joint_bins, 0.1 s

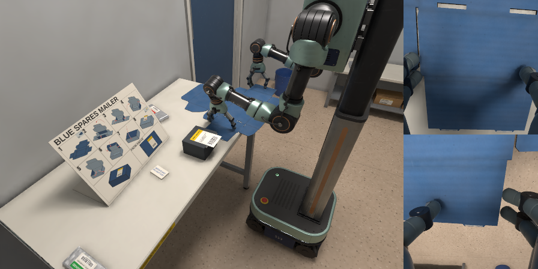R joints 1 3 105 5 -113 5, 388 -241 13, -12 4 -99, 99 -6 -13, 70, tips 0 -44 144, 12 43 145, -12 43 145. L joints 0 2 106 17 -108 1, 401 192 20, -4 -24 -97, -100 7 2, 116, tips 0 67 145, 12 -66 146, -12 -66 146. Torso joints 761. Base. Camera -57 1030 750, 44 -63 -64, -84 -53 -6

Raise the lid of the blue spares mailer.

127 127 129 124 129 123 142 128 128 128 128 128 128 128 128 128 122 129 134 130 129 133 230 128 128 128 128 128 128 128 129 128 128 128 128 128
